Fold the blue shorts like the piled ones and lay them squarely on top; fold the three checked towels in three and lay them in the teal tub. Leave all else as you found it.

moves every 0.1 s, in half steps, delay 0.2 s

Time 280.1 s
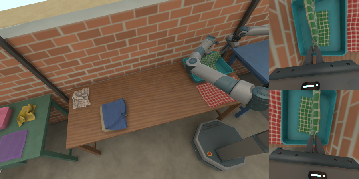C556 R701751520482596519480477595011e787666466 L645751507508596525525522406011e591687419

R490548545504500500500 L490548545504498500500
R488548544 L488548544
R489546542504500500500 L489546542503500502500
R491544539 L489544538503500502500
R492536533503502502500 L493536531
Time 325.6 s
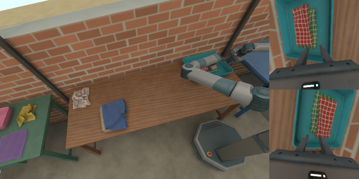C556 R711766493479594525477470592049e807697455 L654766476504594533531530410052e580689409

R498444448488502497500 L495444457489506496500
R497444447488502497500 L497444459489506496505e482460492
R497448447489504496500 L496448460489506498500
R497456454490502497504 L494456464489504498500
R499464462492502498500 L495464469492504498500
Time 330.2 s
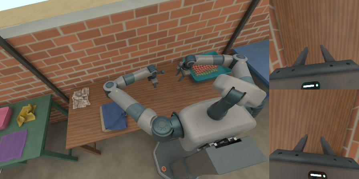C556 R568749438483598513479483596058e660689418 L511749425509598520526517405057e428678366

B498581500
B498581500
B497581500
B497581500
B498581500
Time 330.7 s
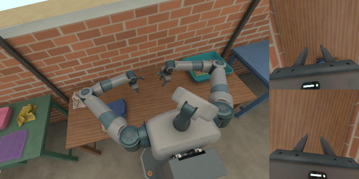C556 R528749427483598513479483596058e620689407 L470749414509598520526517405057e388678355

B498580501
B498580501
B497579500
B498578499
B498576500
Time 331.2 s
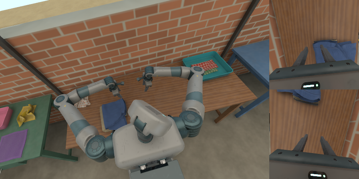C556 R488749416483598513479483596058e580689396 L430749403509598520526517405057e348678344

B498575500
B497574500
B498573500
B498571500
B498569500
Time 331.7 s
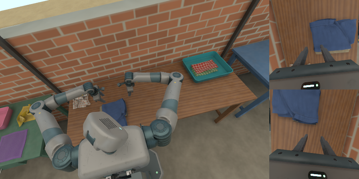C556 R451749406483598513479483596058e543689386 L393749392509598520526517405057e311678333

B498566500
B498564500
B498562500
B498560500
B498557500
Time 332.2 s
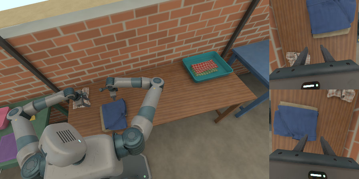C556 R417749397483598514479483596058e510689377 L359749383509597520526517405057e278678324

B498555500
B499552500
B499549500
B499545500
B498543500
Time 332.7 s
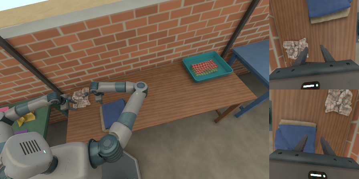C556 R390749389483598514479483596058e483689370 L332749375509597520526517405057e251678317

B499539500
B499536500
B499533500
B499530500
B499526500
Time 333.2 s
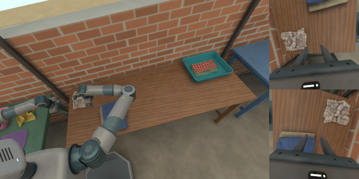C556 R370749384483598514479483596058e464689364 L312749370509597520526517405057e232678312

B499522500
B499519500
B500515500
B500512500
B500508500
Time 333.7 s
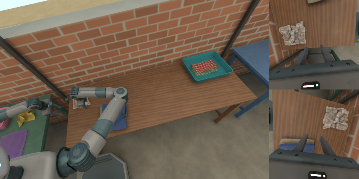C556 R358749380483598514479483596058e453689361 L300749367509597520526517405057e221678309

B500505500
hold
hold
hold
R494504510 L497498505
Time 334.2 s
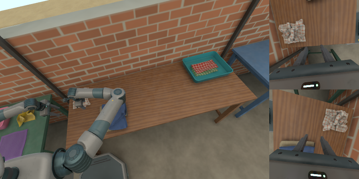C556 R355749380483598514479483596058e451689361 L297749366509597520526517405057e219678308

R487510522498500499500 L491500511
R476520541496500500500 L485502521
R468530553494500499500 L478506529
R463538562494500499500 L474512536498500499500
R462546568494500499497 L471518541
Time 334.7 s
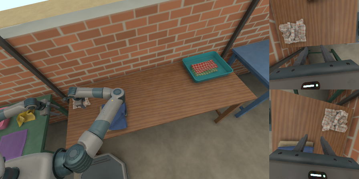C556 R353751384483598512479485597058e447690362 L296749368509598520526517405057e219678308

R462550568496500500497 L472522544498502499500
R463554566496500500500 L472526544
R465556563496498500500 L472528544499502502500
R469560561494498499500 L472532544499500502500
R469564556492498498500 L472536546
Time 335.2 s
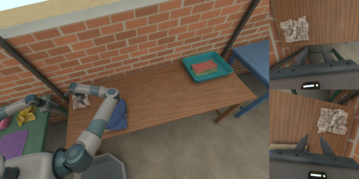C556 R345761398484599507478490597055e435695364 L290753377510598519525516405057e220680309

R471568553492500498500 L472544546498500499500
R474570547491500499500 L472550544
R477568542491500499500 L472552539
R482558534494498499500 L478546533500500500500
R487546525497498498500 L485538526
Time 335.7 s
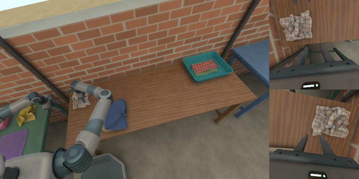C556 R338776410486599499477498597055e420700365 L284763388510598517525514404057e223685311

R494528515498500499500 L491524515
hold
R500502500
hold
hold
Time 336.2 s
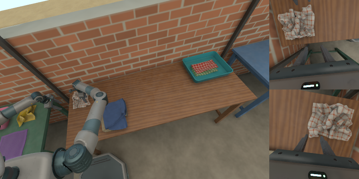C556 R337782414486599497477500597055e413702365 L281769391510598517525514404057e225688312

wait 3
R499496497
hold
hold
R502504497
R502512497
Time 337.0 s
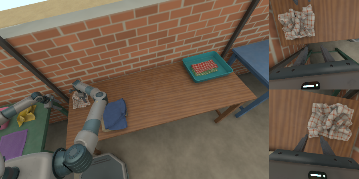C556 R336782414486599497477500597055e413702365 L282769391510598517525514404057e225688312

R502524497
R499532497500500500503
R499538497
R499540497
R500542496
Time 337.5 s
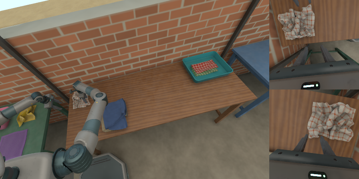C556 R336787414487599497477500597058e412705364 L281769391510598517525514404057e225688312

R500544496
R502542497
R501540498
R503532499
R501526498
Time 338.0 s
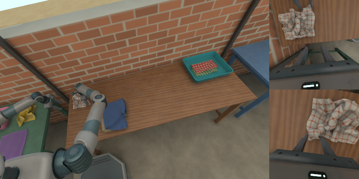C556 R336796413486599497477500597058e409709362 L281769391510598517525514404057e225688312

R501514498
hold
hold
hold
R502502497500500500495
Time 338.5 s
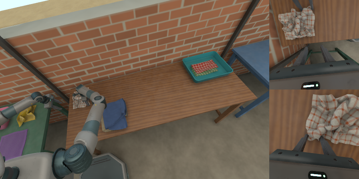C556 R336800413486599497477500597058e408711361 L281769391510598517525514404057e225688312

hold
hold
hold
R502500497500498500494
hold
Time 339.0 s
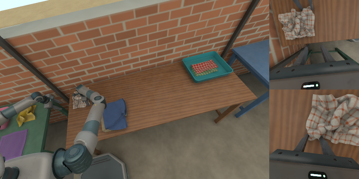C556 R336800413487599497477500597054e408711361 L281769391510598517525514404057e225688312

R501500498500500500491
hold
R501500498500500500496
hold
R502500497500500500493
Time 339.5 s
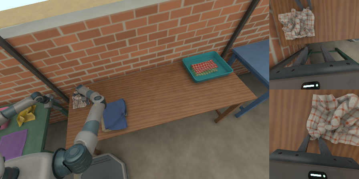C556 R336800413487599497477500597036e408710361 L281769391510598517525514404057e225688312

hold
R502500497500500500495
hold
R502500497500500500494
hold
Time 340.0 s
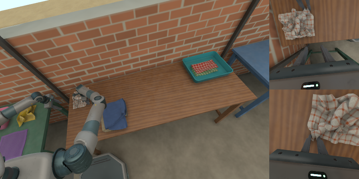C556 R336800413487599497477500597025e408710361 L281769391510598517525514404057e225688312

hold
R501498498499500502494
hold
hold
hold
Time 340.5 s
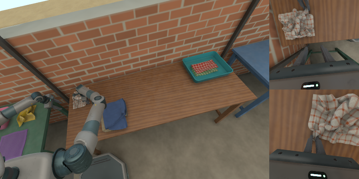C556 R336799413486599497477500597013e408710361 L281769391510598517525514404057e225688312

hold
R501498498500500500496
hold
hold
hold
R502498497502500501495
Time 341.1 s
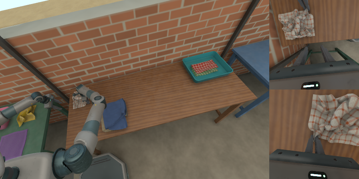C556 R336799413486599496477500597009e408710361 L281769391510598517525514404057e225688312

hold
hold
hold
R501498498
hold
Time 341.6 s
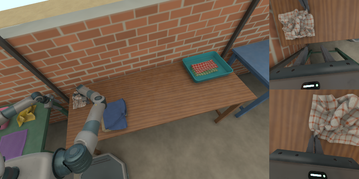C556 R336799413486599497477500597004e409711361 L281769391510598517525514404057e225688312

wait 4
R504492498
R508484498
R515474498
R521468496
R525470496
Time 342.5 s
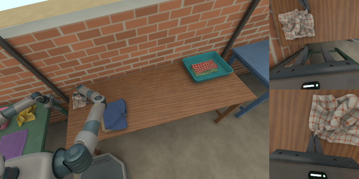C556 R337798413486599497477500597004e410710362 L281769391510598517525514404057e225688312

R529474494
R534482494
R536484494
R541486494
R544488493
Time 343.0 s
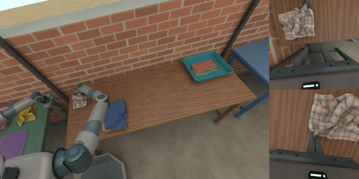C556 R342794413486599497477500597004e417708362 L281769391510598517525514404057e225688312

R546488493
R548490494
R549492492498500499500
R546494493
R542496492
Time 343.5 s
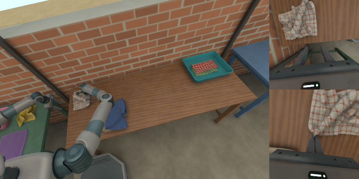C556 R352791412486599497477500597004e427707362 L282769391510598517525514404057e225688312

R534498494
hold
R511498497
hold
hold
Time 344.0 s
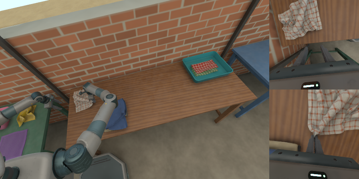C556 R358791411486599496477501597004e432706361 L282769391510598517525514404057e225688312

hold
R501498498502500501500 L513500498498500499500
L526504499
R501498498501500503500 L542510499497498498500
R501498498500500504500 L555518502495498497500
R501498498499500506500 L562524502493496496500
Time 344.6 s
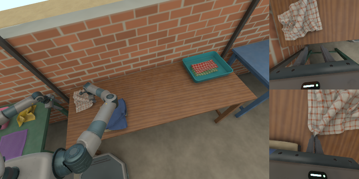C556 R358791411486599497477500597004e433706361 L285769391511598516525513404057e227689313

R501498498499500506500 L568528503494496494500
R501498498499500506500 L568532503494496494500
R502496497499500506500 L566536502494496494500
R502496497499500506500 L562540502493496496500
R501496498499500509500 L557544501493496496500
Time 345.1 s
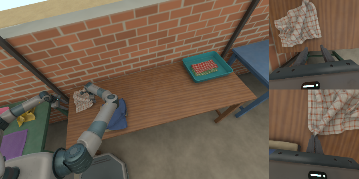C556 R358791411482598495477500597004e435707360 L299777393514598511528507404057e236693319

R501498498499500509500 L553546501494496494500
R501498498499500509500 L547548500494496494500
R502498497498500508500 L537542501494496494500
R501498498 L528532500
R501498498 L516520500
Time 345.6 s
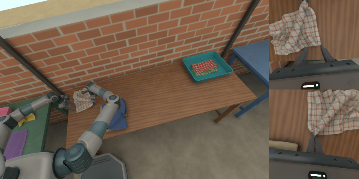C556 R358791411476597495477500597004e437708359 L308785393517598507531502405057e245700323

L508508498
hold
hold
hold
hold
hold
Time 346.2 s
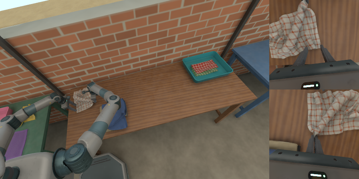C556 R359791412475597494477500597004e437708359 L310788393518598506531500405057e247702324

L498498499
L497498498
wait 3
L501506498
L503516499e515506506
L505530499
L505538499
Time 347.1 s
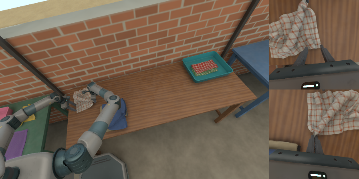C556 R359791412475597494477500597004e437708359 L310788394518598506532500405057e247702324

L505544499
L504546498
L502540497500500500500
L499530497
L499518497
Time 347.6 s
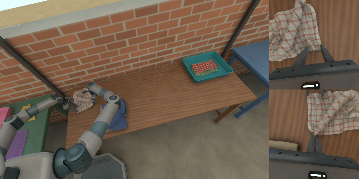C556 R359791412475597494477500597004e437708359 L311797394518598506531500405057e250706324

hold
hold
hold
L499508497500500500493
hold
